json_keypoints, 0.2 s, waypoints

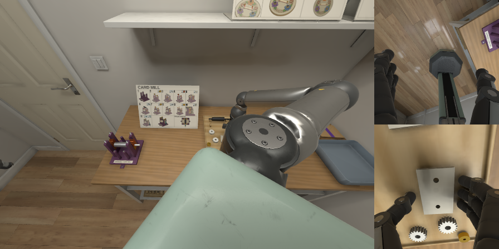R 169 -618 23, -1 1 -100, -50 86 1, 68, tips 0 -44 145, 23 42 147, 0 42 147, -23 42 147. L 594 191 373, 0 0 -100, 0 -100 0, 126, tips 0 76 145, 23 -74 147, 0 -74 147, -23 -74 147. Base. Head -54 48. Camera 99 -65 704, 39 -54 -74, -81 -59 0
{"right": {"points": [169.4, -618.4, 143.3, 190.7, -655.9, 22.9, 146.3, -579.6, 23.7], "thumb": [0.0, -44.0, 145.2], "index": [23.0, 42.3, 146.8], "middle": [0.0, 42.0, 146.6], "ring": [-23.0, 41.9, 146.6]}, "left": {"points": [594.2, 191.3, 492.5, 594.0, 118.4, 372.4, 594.0, 264.5, 372.6], "thumb": [0.0, 75.7, 144.9], "index": [23.0, -74.1, 146.5], "middle": [0.0, -74.1, 146.5], "ring": [-23.0, -74.1, 146.5]}, "base": [0.0, 0.0, 0.000], "head": [-0.937, 0.838]}

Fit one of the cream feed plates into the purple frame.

{"right": {"points": [169.6, -618.5, 141.3, 186.2, -648.7, 20.9, 150.9, -586.8, 21.6], "thumb": [0.0, -39.0, 145.2], "index": [23.0, 37.3, 146.8], "middle": [0.0, 37.0, 146.6], "ring": [-23.0, 36.9, 146.6]}, "left": {"points": [594.6, 191.2, 492.5, 594.3, 118.2, 372.5, 594.3, 264.3, 372.5]}}
